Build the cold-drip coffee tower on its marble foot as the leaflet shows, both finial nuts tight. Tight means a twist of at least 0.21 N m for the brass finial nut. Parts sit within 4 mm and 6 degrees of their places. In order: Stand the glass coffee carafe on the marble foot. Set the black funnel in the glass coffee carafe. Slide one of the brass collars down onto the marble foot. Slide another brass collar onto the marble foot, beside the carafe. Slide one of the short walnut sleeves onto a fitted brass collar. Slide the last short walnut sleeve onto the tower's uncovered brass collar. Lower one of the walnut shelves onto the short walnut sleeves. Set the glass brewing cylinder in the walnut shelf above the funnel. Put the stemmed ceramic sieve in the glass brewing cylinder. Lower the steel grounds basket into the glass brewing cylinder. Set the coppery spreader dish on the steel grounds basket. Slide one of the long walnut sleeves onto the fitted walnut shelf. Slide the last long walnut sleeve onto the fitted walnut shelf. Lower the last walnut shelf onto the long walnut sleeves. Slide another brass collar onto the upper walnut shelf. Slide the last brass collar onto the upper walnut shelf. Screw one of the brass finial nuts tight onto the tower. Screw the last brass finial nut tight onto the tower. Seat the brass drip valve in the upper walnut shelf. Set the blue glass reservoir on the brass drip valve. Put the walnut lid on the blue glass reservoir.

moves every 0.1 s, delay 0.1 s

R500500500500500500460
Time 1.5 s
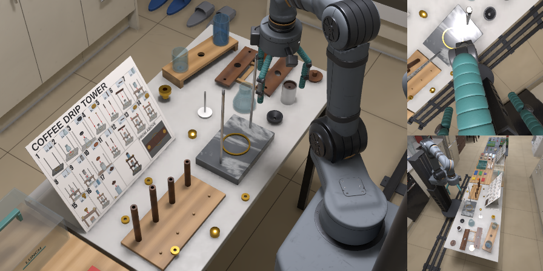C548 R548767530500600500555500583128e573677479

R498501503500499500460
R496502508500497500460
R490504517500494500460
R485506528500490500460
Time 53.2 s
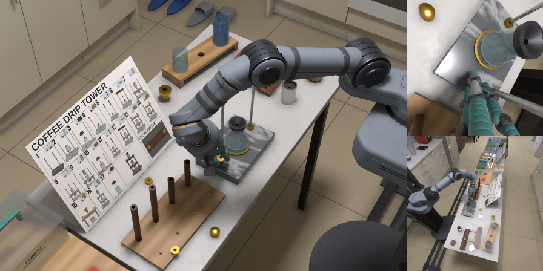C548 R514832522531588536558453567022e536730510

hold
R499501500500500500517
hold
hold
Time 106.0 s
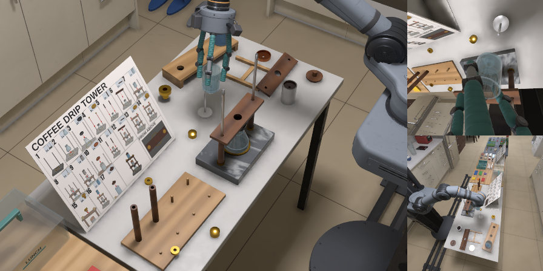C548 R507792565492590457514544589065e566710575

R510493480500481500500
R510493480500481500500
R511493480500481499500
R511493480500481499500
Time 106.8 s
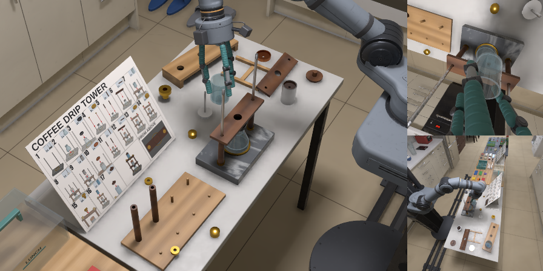C548 R516786548517590460463543582065e560707563

R510493481500482500500
R508495485500486500500
R505496490500491499500
R502498496500495499500
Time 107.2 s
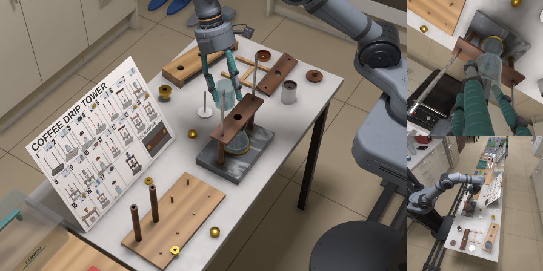C548 R520783540526590466443543570065e558705556

hold
hold
hold
hold
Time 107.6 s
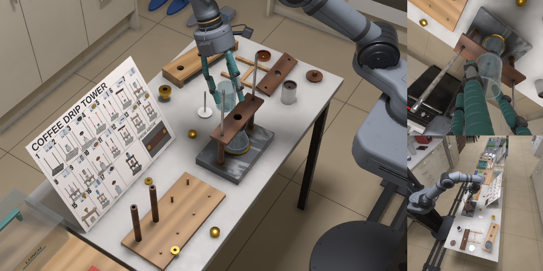C548 R521782539529590467440544567065e557706555

R504501499
R509503499
R516505498
R520506497
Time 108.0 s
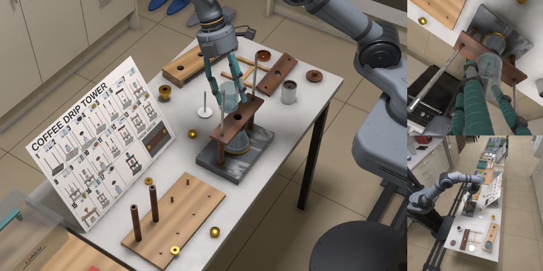C548 R523784538529590467440544567065e559705555

R517505498
R511504499501500499500e509499501
R505505499
R501506500
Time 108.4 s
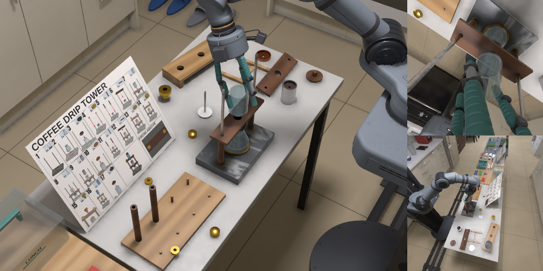C548 R530786537529590468440543568065e564702556

R500506500
R500506500
R500507500
R500507500
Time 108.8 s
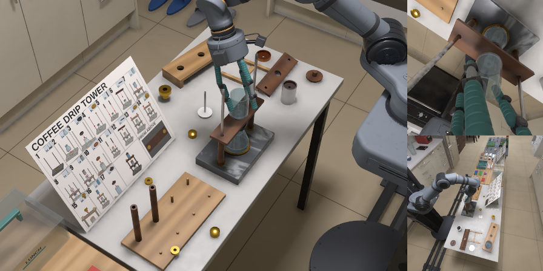C548 R530789537529590468441544568065e564703556

R500507501
R500508501
R500508500
R500507500
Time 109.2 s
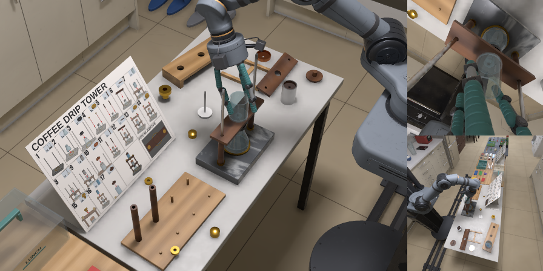C548 R530792538530590468441544567065e563705556

R500504500
hold
hold
R500501500500500500512
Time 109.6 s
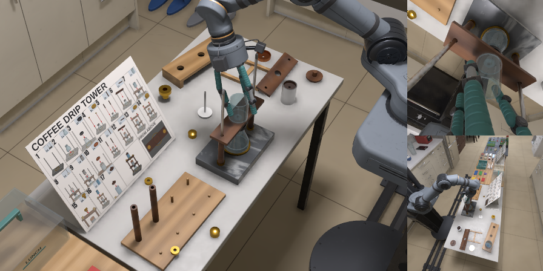C548 R530794537529590468440544567065e563706556

hold
hold
hold
hold
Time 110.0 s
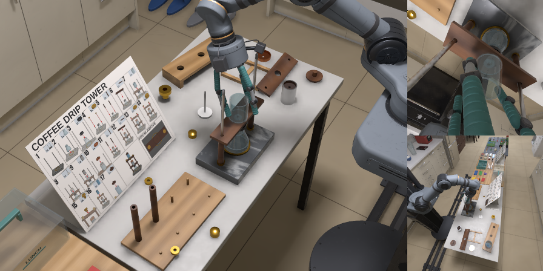C548 R530794537529590468440544567077e563706556

hold
R498494502
R496487504
R494479507
R493474509
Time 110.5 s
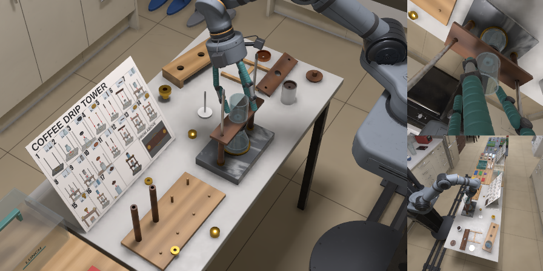C548 R529790539529590468440544568077e563705557

R493477510
R495485512501500501500
R497498520503500503500
R499511528505500504460
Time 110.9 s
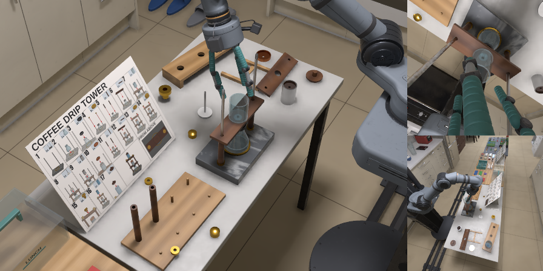C548 R526782544528591469440542568077e562703558

R499520537507500506460
R497525543509500507460
R491527544510500508461
R482528541510500509500
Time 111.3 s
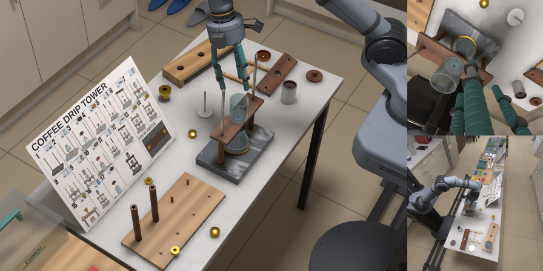C548 R525791561519596479437529572061e566703563

R472528536510500509500e495517508
R466527531510500509500e490521505
R465524525509500509500e488521503
R468520520508500508500
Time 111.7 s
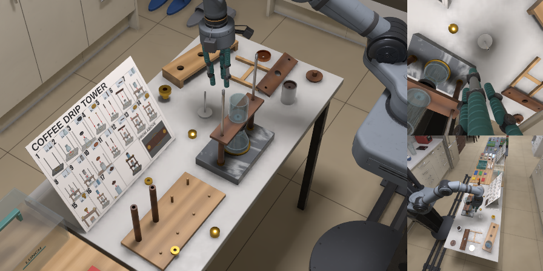C548 R513803575507599493434510574034e563710567

R476514514506500506500
R484508508504500504500
R492503504
hold
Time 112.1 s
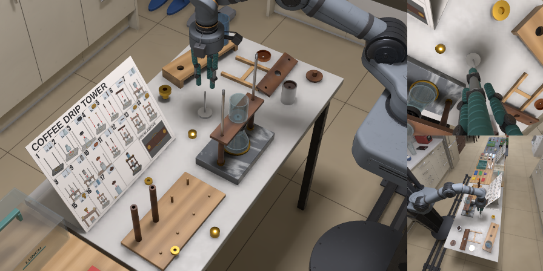C548 R504808581501600500434501575034e558717567

hold
hold
hold
hold
R499507500
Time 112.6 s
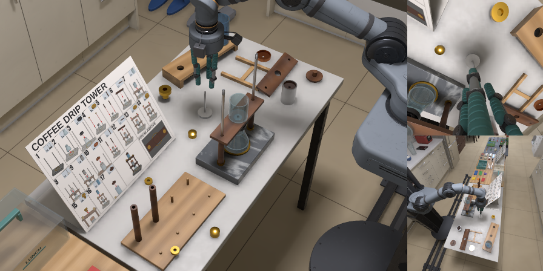C548 R504808581500600500434500575034e558717567

R499514501
R499520501
R499524501
R500524500
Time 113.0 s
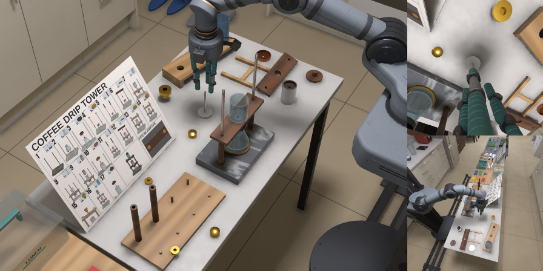C548 R503815581500600500434500575034e557720567

R500522500
R500519500
R500515500
R500508500
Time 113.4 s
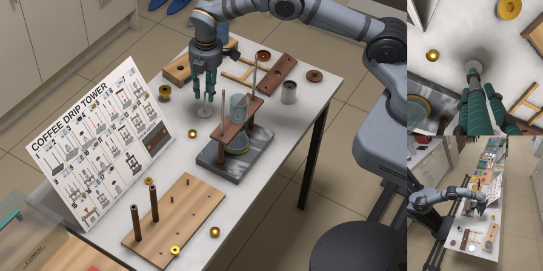C548 R503824581500600500434500575034e555725568

hold
R500500500
R500500500500500500472
hold
hold
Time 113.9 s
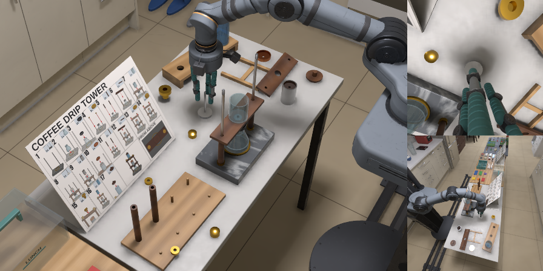C548 R503826581500600500434500575032e555726568

hold
hold
hold
hold
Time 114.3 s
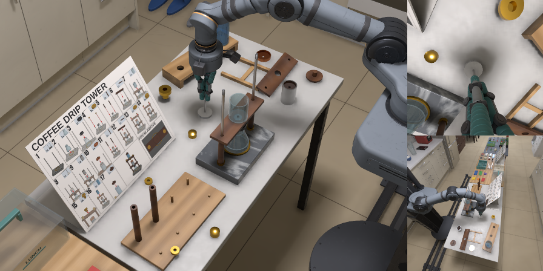C548 R503825581500600500434500575005e555726568

hold
R500499500500500500497
R500494500
R500488500
R500486500
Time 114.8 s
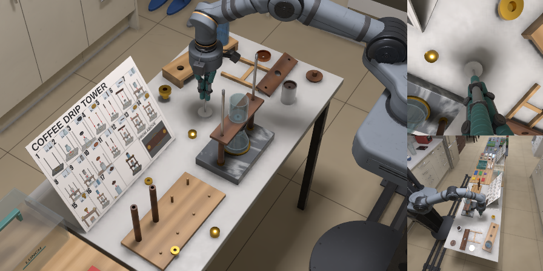C548 R503825581500600500434500575005e555726568

R500486500
R500492500
hold
R500500500
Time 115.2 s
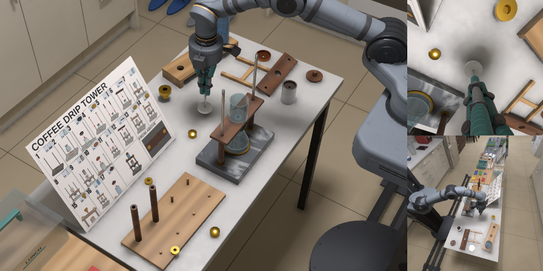C548 R503819581500600500434500575004e556722568

hold
R500499499
R499494497
R499488493
R498477485
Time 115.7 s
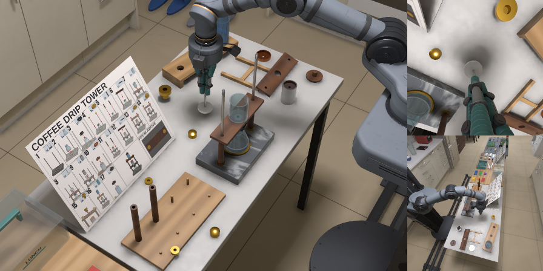C548 R503818581500600500434500575004e556722567

R496467478
R495459473
R495456472
R497455471
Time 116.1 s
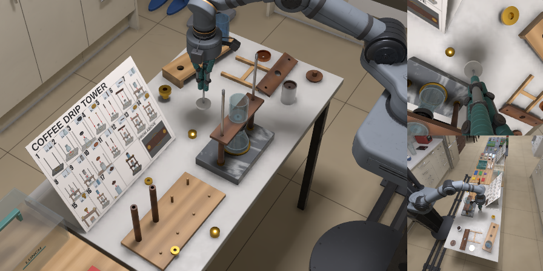C548 R501805572500600500434500575004e557714562

R501455470e506481482
R507456469
R512458469
R519460470
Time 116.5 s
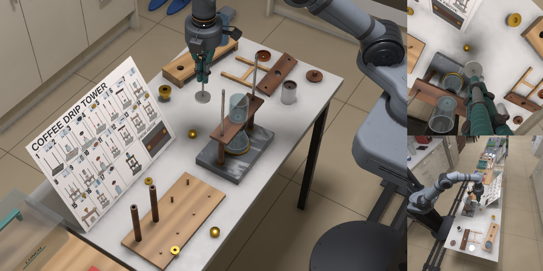C548 R502785559499600500434499575004e561704554

R523463470
R526467473
R526473477
R520481484
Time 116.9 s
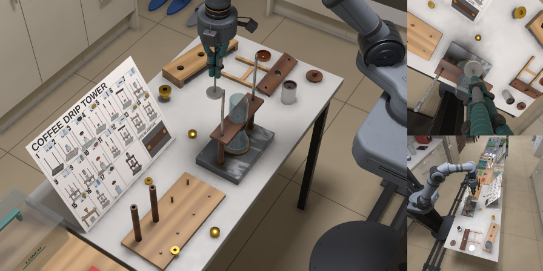C548 R511769547499600501434499575004e571693548

R513489490
R506496495
hold
hold
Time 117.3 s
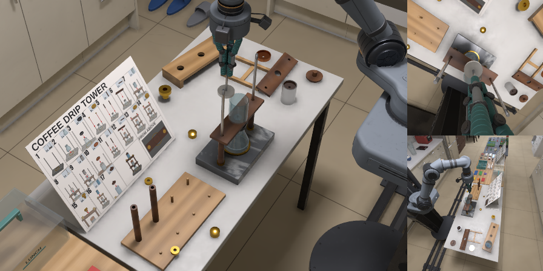C548 R517763541499600500434499575004e577689546

hold
R504501500
R509503500
R516506500
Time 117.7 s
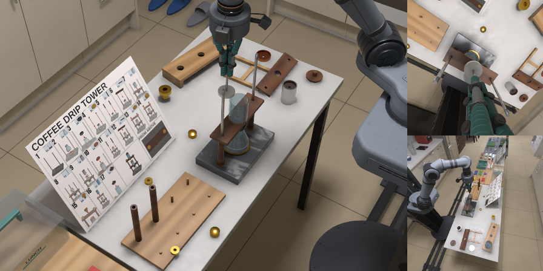C548 R518763541500600500434500575004e577689546

R521508500
R518506500
R512504500
R505505500
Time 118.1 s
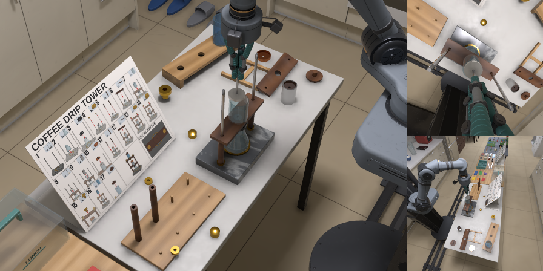C548 R525766542500600500434499575004e584687547

R501507500
R500507500
R501506500
R501506500
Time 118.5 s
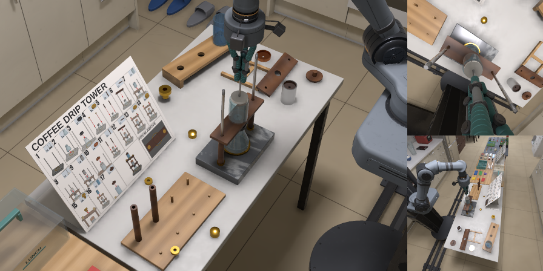C548 R526769541500600500434500575004e585687548

R500506500
R500507500
R499509500
R499511501
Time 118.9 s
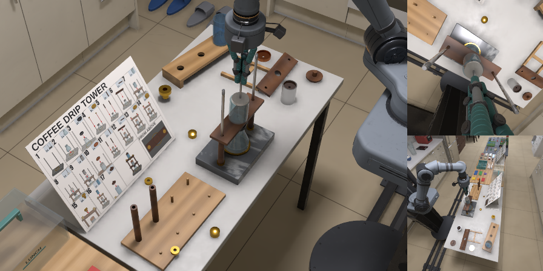C548 R527770541500600500434500575004e585687548

R499513501
hold
R498513502
hold
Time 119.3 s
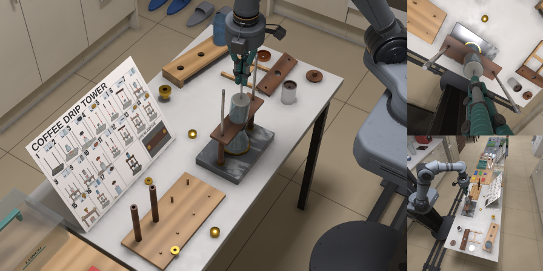C548 R527772541501600501434500575004e584688548

hold
hold
hold
hold
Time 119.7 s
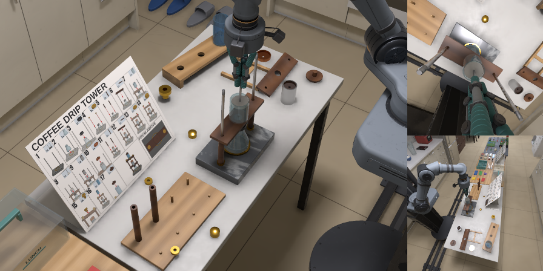C548 R527774541500600500434500575004e584688548

R500499500
hold
hold
hold
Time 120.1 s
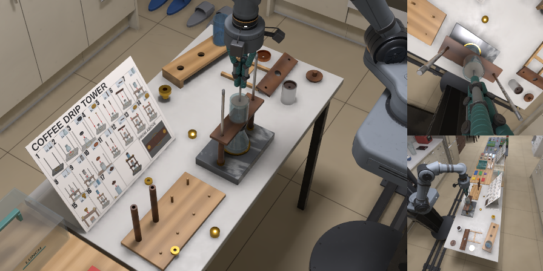C548 R527773541500600500434500575004e584688548

R500506500
R500512500
R500518500
R500521500
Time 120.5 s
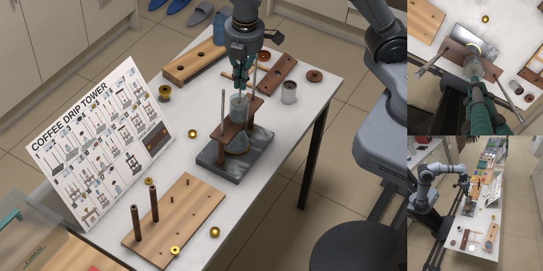C548 R526776541500600500434500575004e584688548

R500519500e496509501
R500513499
R501509500
R500508500
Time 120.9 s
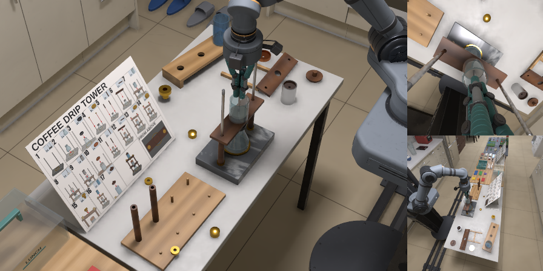C548 R526784541500600500434500575004e582691548

hold
R500501500
hold
hold
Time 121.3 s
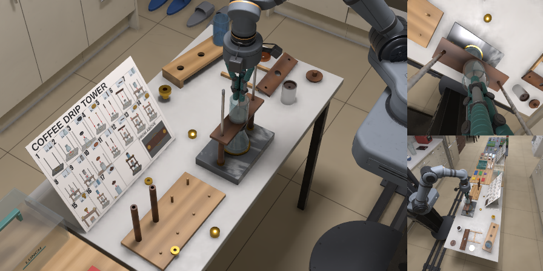C548 R526786541500600500434500575004e582692548

R500500500500500500514
hold
hold
hold
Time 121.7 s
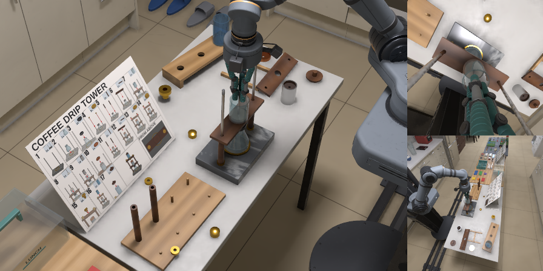C548 R526786541500600500434500575013e582692548

hold
hold
R500494500
R500487500
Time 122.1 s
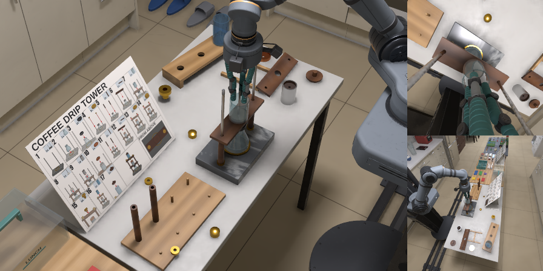C548 R526786541500600500434500575020e582692548

R500479500
R502476501
R508484503
R515497505
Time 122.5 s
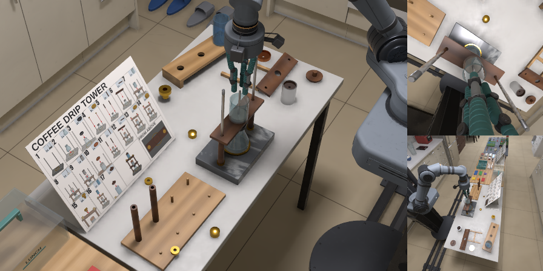C548 R527777542500600500434500575020e584689548

R525509509
R534516513500500500540
R540521518500500500540
R540524523500500499540
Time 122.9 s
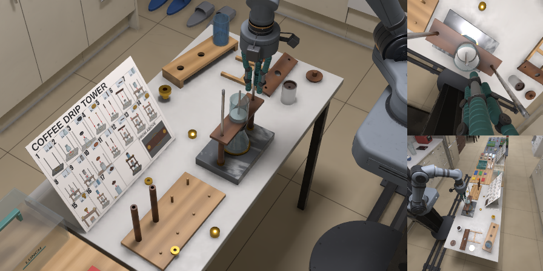C548 R539782546500600500434499575023e593686551

R536525528499500499540
R531525533499500499536
R526525538
R522525541
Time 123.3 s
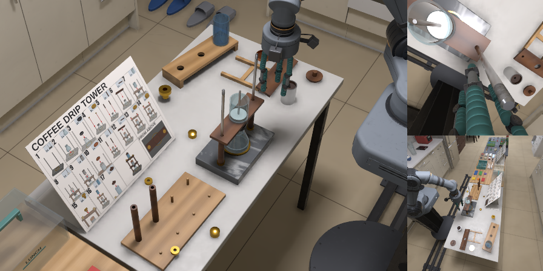C548 R554793559500600500433500575056e602685557

R520525542
R520525542e506512521
R520525542
R520524541
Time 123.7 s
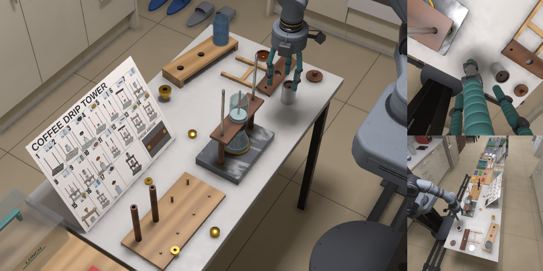C548 R563804578501600499433501575070e604689566

R518523538
R516520534
R512514525
R507508515
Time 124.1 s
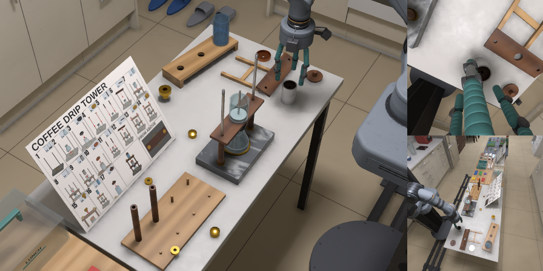C548 R571814594501600499433502575070e605695576

R503503507
hold
hold
hold
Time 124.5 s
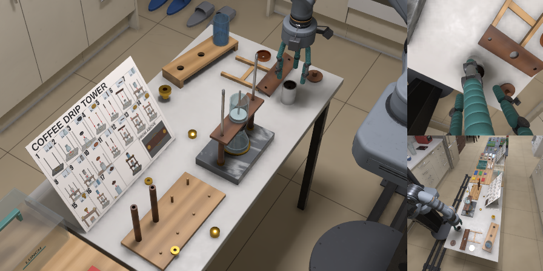C548 R572815596501600499433501575070e606696578

hold
R499505500
R499510501
R499516502501501501500
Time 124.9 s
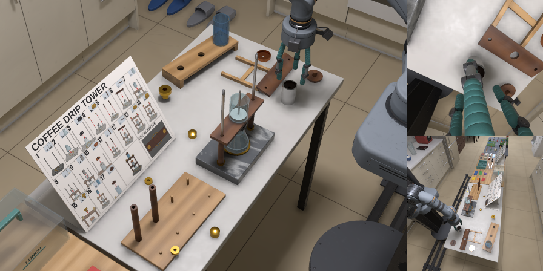C548 R572816596501600499433501575070e605696578

R498520502
R499520501
R499519501
R500515501
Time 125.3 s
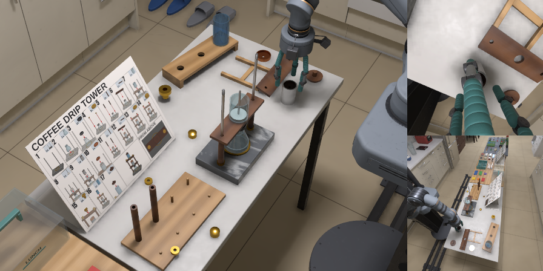C548 R571825597500600500434500575070e601701580

R500511500
R500506499
hold
hold
